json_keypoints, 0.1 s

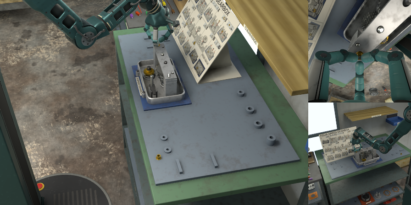R 530 220 1006, 0 0 -100, -98 -18 0, 8, tips 0 -13 137, 11 6 137, -10 6 136. Base. Camera 258 -1169 1941, 13 73 -66, 98 -19 -1
{"arm": {"points": [529.7, 220.2, 1126.2, 543.9, 222.1, 1006.2, 516.0, 217.1, 1006.2], "thumb": [0.0, -12.9, 137.3], "index": [10.9, 6.3, 136.8], "middle": [-10.2, 5.9, 136.5]}, "base": [0.0, 0.0, 0.000]}

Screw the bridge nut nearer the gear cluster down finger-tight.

{"arm": {"points": [529.6, 218.4, 1126.5, 542.8, 221.9, 1006.5, 516.4, 214.6, 1006.6], "thumb": [0.0, -12.9, 137.1], "index": [10.4, 6.2, 136.2], "middle": [-10.8, 5.8, 137.2]}, "base": [-0.1, 0.0, 0.000]}
